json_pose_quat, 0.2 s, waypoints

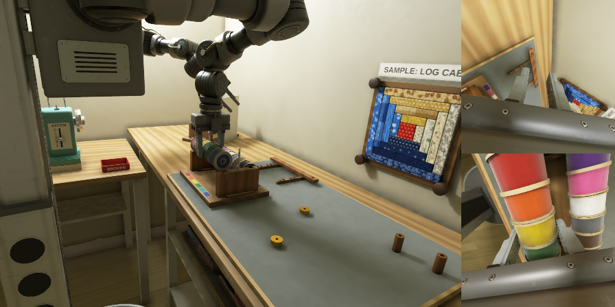R 367 -19 933, 0 0 -100, 100 -8 0, 57. L 581 194 1036, 61 -36 -71, 62 -34 71, 30. Base. Camera -32 -771 1206, 51 80 -31, 85 -52 4
{"right": {"position": [0.367, -0.019, 0.933], "rotation": [0.001, -0.735, -0.678, 0.003], "gripper": 0.057}, "left": {"position": [0.581, 0.194, 1.036], "rotation": [0.334, 0.797, 0.467, 0.187], "gripper": 0.030}, "base": [0.000, 0.000, 0.000]}

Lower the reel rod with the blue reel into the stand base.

{"right": {"position": [0.367, -0.019, 0.927], "rotation": [0.000, -0.737, -0.676, 0.001], "gripper": 0.047}, "left": {"position": [0.582, 0.195, 1.037]}}
